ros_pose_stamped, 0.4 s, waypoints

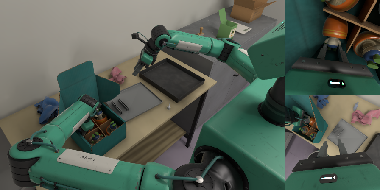R 640 -86 309, 34 33 -88, 65 -76 -3, 35. L 677 244 76, 25 23 -94, -96 -3 -26, 38. Base. Camera 31 467 906, 52 -52 -68, -68 -74 4
right_pose: {position: {x: 0.6401, y: -0.0856, z: 0.3089}, orientation: {x: -0.910, y: -0.335, z: -0.223, w: 0.100}}
right_gripper: {position: 0.0353}
left_pose: {position: {x: 0.6768, y: 0.2436, z: 0.0757}, orientation: {x: -0.717, y: 0.675, z: -0.011, w: 0.174}}
left_gripper: {position: 0.0379}
base: {forward: 0.0000, left: 0.0000, turn_left: 0.000}

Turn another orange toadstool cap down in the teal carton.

right_pose: {position: {x: 0.6400, y: -0.0856, z: 0.3089}, orientation: {x: -0.910, y: -0.335, z: -0.223, w: 0.100}}
left_pose: {position: {x: 0.6781, y: 0.2436, z: 0.0740}, orientation: {x: -0.717, y: 0.675, z: -0.011, w: 0.173}}
left_gripper: {position: 0.0349}
